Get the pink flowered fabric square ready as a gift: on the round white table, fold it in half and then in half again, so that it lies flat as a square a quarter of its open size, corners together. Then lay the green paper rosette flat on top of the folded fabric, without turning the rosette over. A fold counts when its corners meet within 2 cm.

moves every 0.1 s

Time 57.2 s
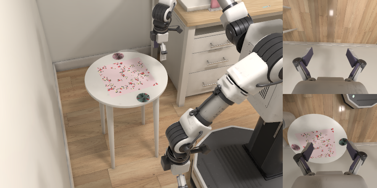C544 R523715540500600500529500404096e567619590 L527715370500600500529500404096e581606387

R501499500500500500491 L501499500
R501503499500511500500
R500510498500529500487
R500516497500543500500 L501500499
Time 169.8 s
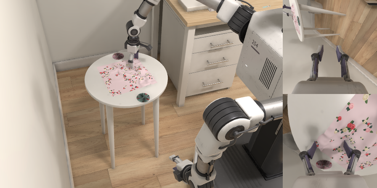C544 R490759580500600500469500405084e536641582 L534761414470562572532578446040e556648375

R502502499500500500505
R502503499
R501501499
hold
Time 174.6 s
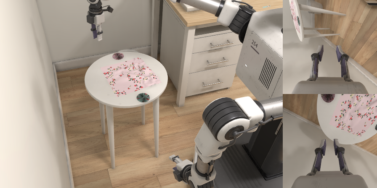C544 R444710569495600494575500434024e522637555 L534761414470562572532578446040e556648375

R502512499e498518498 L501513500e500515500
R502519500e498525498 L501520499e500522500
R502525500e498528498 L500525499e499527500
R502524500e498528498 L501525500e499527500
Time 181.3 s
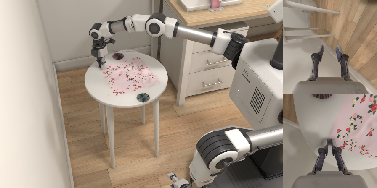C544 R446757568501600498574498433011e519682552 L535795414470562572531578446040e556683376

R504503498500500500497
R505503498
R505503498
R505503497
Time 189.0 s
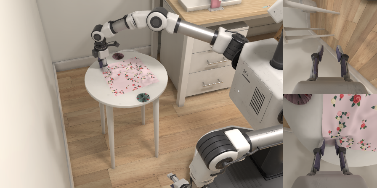C544 R448757565500600500556500417030e521675552 L534795414470562572532578446040e556683376

hold
hold
R502496500
R502491500500498500500
R502487501500492500500
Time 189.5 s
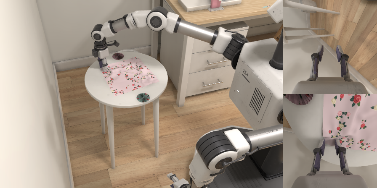C544 R448756566500600500557500418030e521674553 L534796414471562572532578446040e556683376

R503487501500486501504
R504491501500482501500
R504494501500481500500
R503496502500481500500
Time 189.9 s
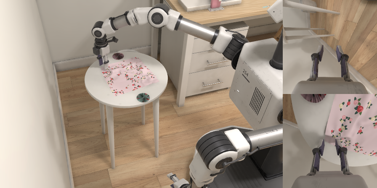C544 R449753566500600500571500429034e522671554 L534795414470562572532578446040e556683375

R503496502500481500504
R504497501500481500500
R504497501500481500500
R504498501500481500500
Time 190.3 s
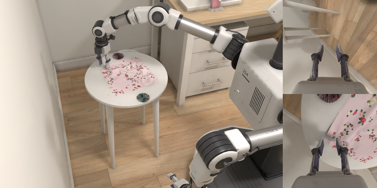C544 R449752567500600499588500453038e523670555 L534795414470562572532578446040e556683375

R504498502500481500504
R504498502501481500500
R503498502501483500500
R503498501500489500500
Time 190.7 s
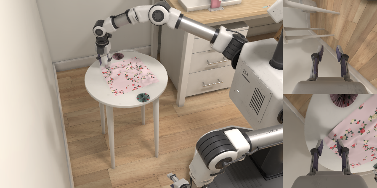C544 R450752568500600500597500477042e523669555 L534795414470562572532578446040e556683375

R502499500
hold
hold
hold
R503503499
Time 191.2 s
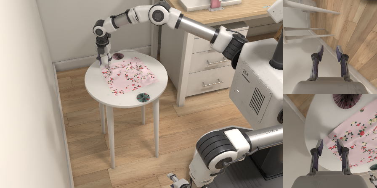C544 R450752568500600500598500481042e524669556 L534796414470562572532578446040e556683375

R505507498
R505510499
R503510499
R502509500
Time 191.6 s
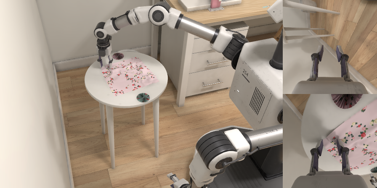C544 R452755568500600500598499481042e523670556 L534795414470562572532578446040e556683375

R502508499
R501504499
R501502499500500501503
R500503500
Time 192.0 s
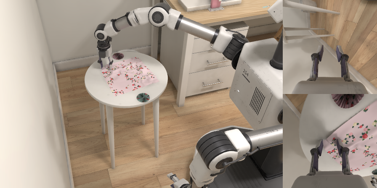C544 R452757568500600500598500481043e523671556 L535795414470562572531578446040e556683375

R500503500500500500507
R499503500
R499502500500500500504
R499503500
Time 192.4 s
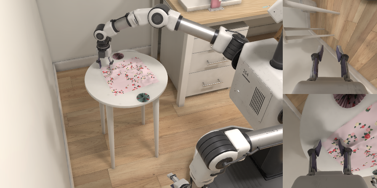C544 R451758568500600500598500481055e522672555 L534796414470562572532578446040e556683375

R499502500500500501504
R498503501
R498502501
R499502500500500500497
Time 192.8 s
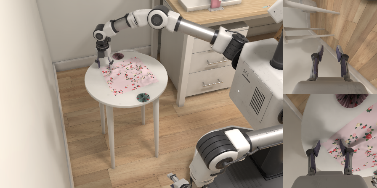C544 R450758568500600499598500481059e522674555 L534795414470562572531578446040e556683376

hold
R501498500
R501493500
R501485500
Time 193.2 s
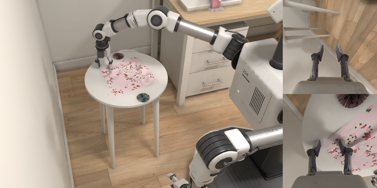C544 R449757568500600499598499481056e522674555 L534796414471562572532578446040e556683376

R502479499
R502483499501500501503
R502493500500500500503
hold
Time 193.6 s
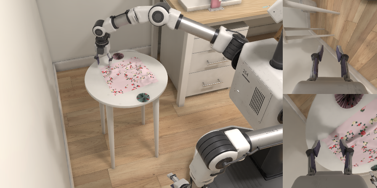C544 R450752568500600500598500481059e523670555 L534795414470562572531578446040e556683375

hold
R501498499
hold
hold
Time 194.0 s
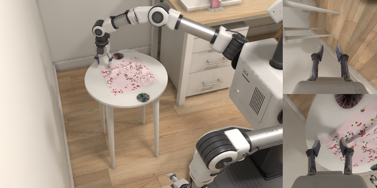C544 R449752568500600499598500481059e523670555 L534795414470562572532578446040e556683375

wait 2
R502495499e498499498 L501496500e500498500
R502489499e498493498 L501490500e500492500
R502481500e498486498 L501482499e500484500
R502475500e498481498 L501476499e500478500
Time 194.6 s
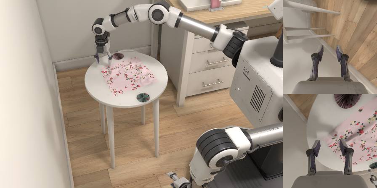C544 R450748568500600499598500481059e523667555 L534792414470562572532578446040e556679375

R501470500e499477498 L501470500e500473500
R501467499e499476498 L501468500e500471501
R502469499e499477498 L501470500e500473501
R502473499e498479498 L501475500e500477500
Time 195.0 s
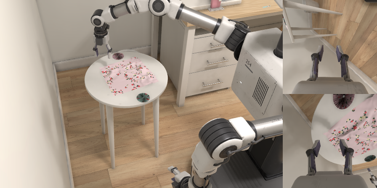C544 R449736568500600499598500481059e523656555 L534780414470562572531578446040e557668375

R502477500e498481498 L501477500e499479500
R501476500e498481497 L500477500e499479500
R502474500e498480498 L501475500e500477500
R502474499e498480498 L501475500e500477500
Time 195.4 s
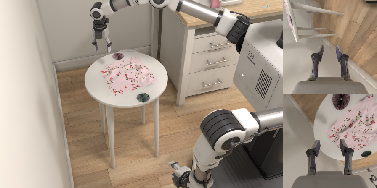C544 R449727568500600499598500481059e523646555 L534771414470562572532578446040e557658375

R502475499e498481497 L501476499e500478500
R502477499e498482497 L501477499e499480500
R501480499e497483497 L501481500e499483500
R502486500e497488497 L501487500e499489501
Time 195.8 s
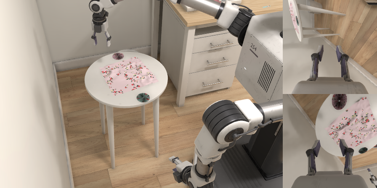C544 R450718568500600499598500481059e523637555 L534762414470562572532578446040e557649375

L501494500
hold
hold
R501497499
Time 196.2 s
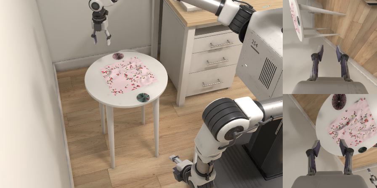C544 R450717568500600499598500481059e523635555 L534761414471562572532578446040e556648375

hold
R502498499501500500492
R513501495501502500500
R531504488500506500486
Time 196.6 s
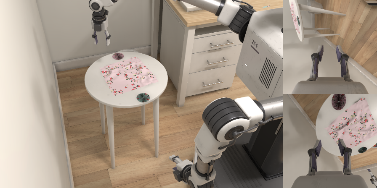C544 R450717568500600500598500481052e524634556 L534761414470562572532578446040e556648375

R546507483500509500500
R550508481500509500495
R549511481500509500500
R548513481500510500497
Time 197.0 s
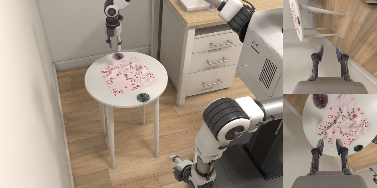C544 R466721562500600500595500470039e533620564 L535761414470562572531578446040e556648375

R549515481500511499500
R549515482499511499497
R548517482499512499500
R547518483500513500500
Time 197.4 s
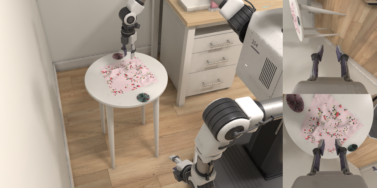C544 R484727554499600500590500457033e539617572 L534761414470562572532578446040e556648375

R546520483500514499500
R544521483500514499500
R542522484500513499500
R540522485500511500497
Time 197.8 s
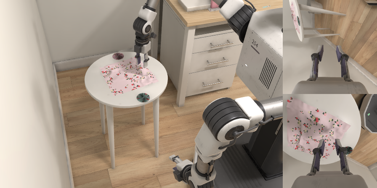C544 R503737547500600500579500439033e541619576 L534761414470562572532578446040e556648375

R538521486499507500500
R535521487499504500500
R531519489
R527517490
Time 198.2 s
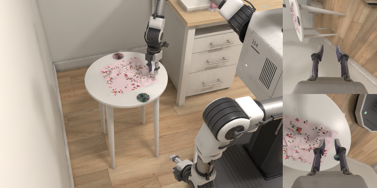C544 R517746542499600500575500434030e538623575 L534761414470562572532578446040e556648375

R519512493
hold
hold
hold
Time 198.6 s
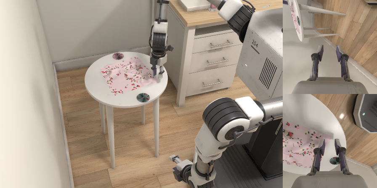C544 R522749540500600500575500434030e536625574 L534761414470562572532578446040e556648375

R501499499
R501499499500500500496
R502503499
R502510499500500500495
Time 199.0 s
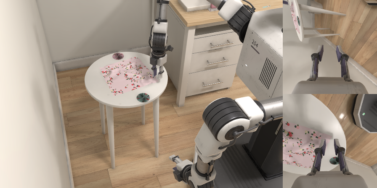C544 R522749540500600500575500434026e536625573 L534761414470562572532578446040e556648375

R502515499
R502516499
R502515499
R502513500500500500496
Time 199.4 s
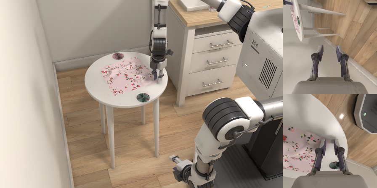C544 R522756540500600500575500434023e531629569 L534761414470562572532578446040e556648375

R501509500
R501505500500500500497
R499505501
R499505502
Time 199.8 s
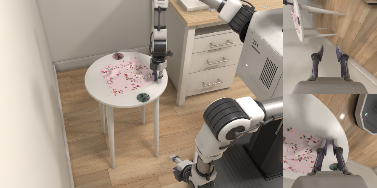C544 R522757540499600500575501434017e530629567 L535761414470562572531578446040e556648375

hold
R501504501499500500496
R501504500
R501504500
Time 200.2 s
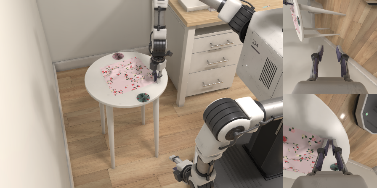C544 R521757540499600500575501434012e531630568 L534761414470562572532578446040e556648375

hold
R501504500500500499496
R501504501
R501504501
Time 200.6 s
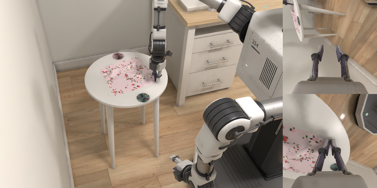C544 R521757540499600501575501434008e530629567 L535761414470562572532578446040e556648375

R500504501
hold
hold
R501504501499500500497
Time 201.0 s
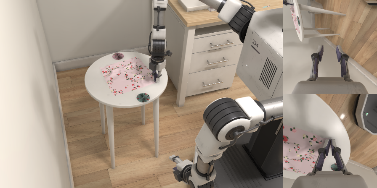C544 R521757541499600500575501434007e530630568 L535761414470562572531578446040e556648375

hold
R500503502
R500503502500500499506
hold
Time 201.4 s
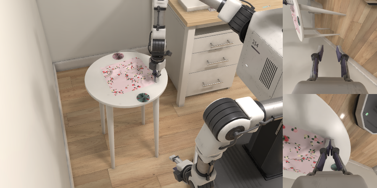C544 R520757541500600500575500434002e531630569 L535761414470562572531578446040e556648375

R499503502500500500495
R499503502
hold
hold
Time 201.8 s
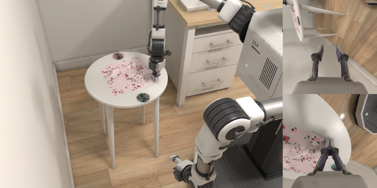C544 R520757541500600500575500434000e531630569 L535761414470562572531578446040e556648375

hold
R500497501
R500491501500500500540
R500484502
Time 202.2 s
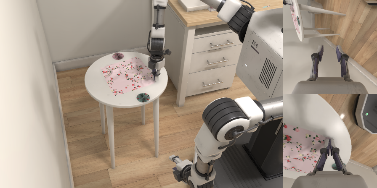C544 R520755542500600500575500434009e532629570 L534761414471562572532578446040e556648375

R500481501
R500487501
hold
R501499500
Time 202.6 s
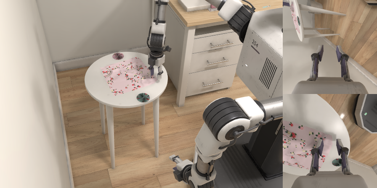C544 R519751542500600500575500434040e536626574 L534761414470562572532578446040e556648375

hold
hold
R501501501500507500488
R500503503500513500479
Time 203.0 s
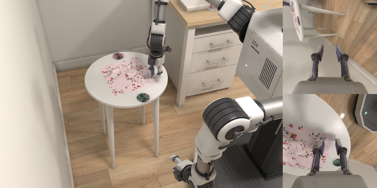C544 R519751542500600500573500432034e536627574 L534761414470562572532578446040e556648375

R500506504500515500500
R500508504500513500500
R500509502500509500500
R501509500
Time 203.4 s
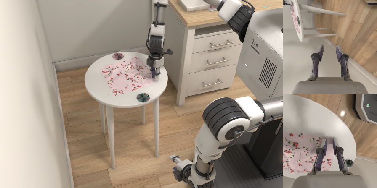C544 R519755544500600499560499420019e534629574 L534761414470562572532578446040e556648375

R501509499
R501507500
R501504500
R501504500500500500504
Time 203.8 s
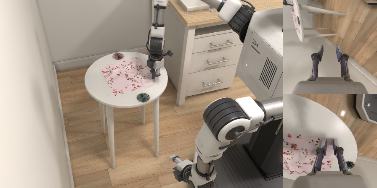C544 R519757544500600500559500420019e533630572 L535760414470562572531578446040e556648375

R502504499
R502504499500500500505
R502504498
R503503498500500500504
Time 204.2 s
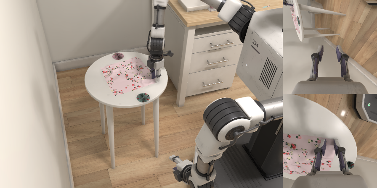C544 R519757543500600500559500419026e532630571 L535761414470562572531578446040e556648375

R503504498
R503503498500500500503
R503503498
R503503498
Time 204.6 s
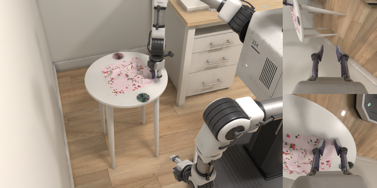C544 R520757542499600501559501419034e532630570 L534761414470562572532578446040e556648375

R503503498
hold
hold
hold
R501503500499500499495
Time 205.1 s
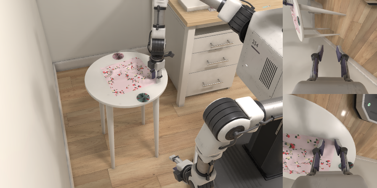C544 R520757542499600501559501419034e531630570 L534761414470562572531578446040e556648375

R501503501499500499490
R501503501
R501503501
hold
